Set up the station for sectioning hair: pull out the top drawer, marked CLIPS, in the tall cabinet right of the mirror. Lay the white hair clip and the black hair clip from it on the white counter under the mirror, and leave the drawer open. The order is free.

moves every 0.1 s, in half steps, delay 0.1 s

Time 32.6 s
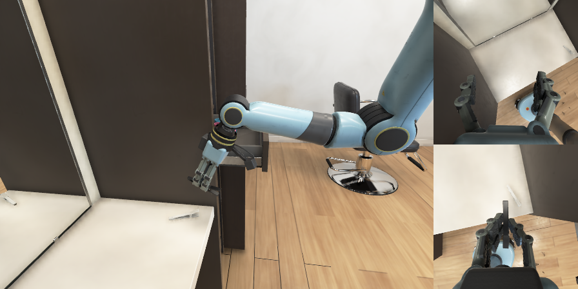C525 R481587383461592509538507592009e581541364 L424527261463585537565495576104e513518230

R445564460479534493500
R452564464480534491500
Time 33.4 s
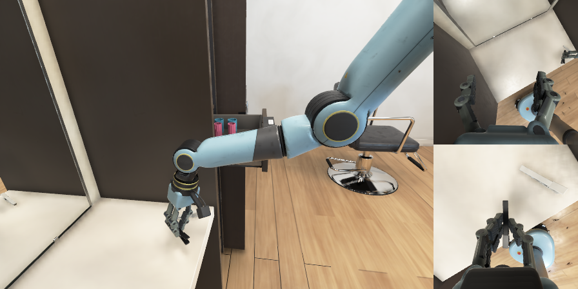C525 R465615371477597499576519562009e551531358 L424527261463585537565495576104e513518230

R502542504497506498500
R502528505498502499500
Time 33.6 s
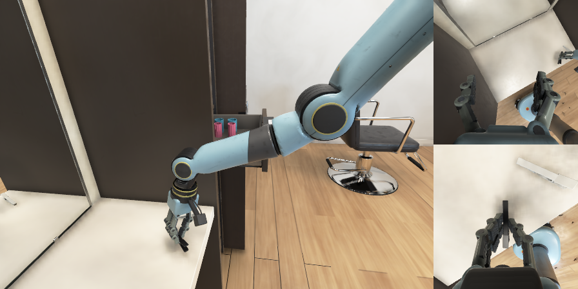C525 R465621371479598497580519557009e544526359 L424527261463585537565495576104e513518230

R502514504
hold
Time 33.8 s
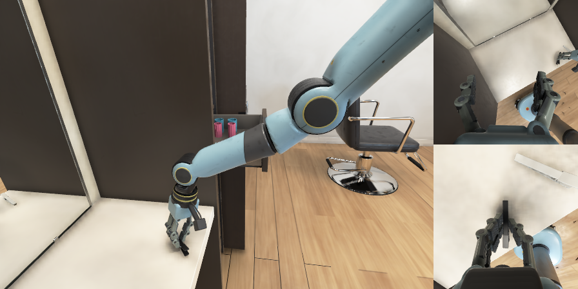C525 R465624371479598497580519557009e542525360 L424527261463585537565495576104e513518230

hold
hold
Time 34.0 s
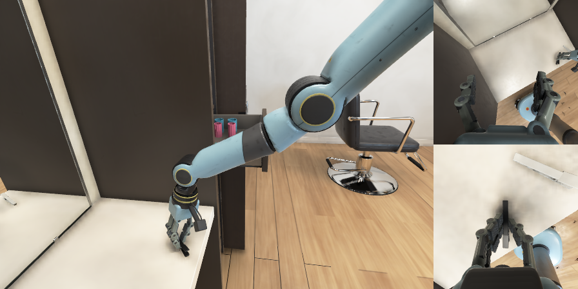C525 R465624371479598496580519556009e542525360 L424527261463585537565495576104e513518230

hold
R500500500500500500517
hold
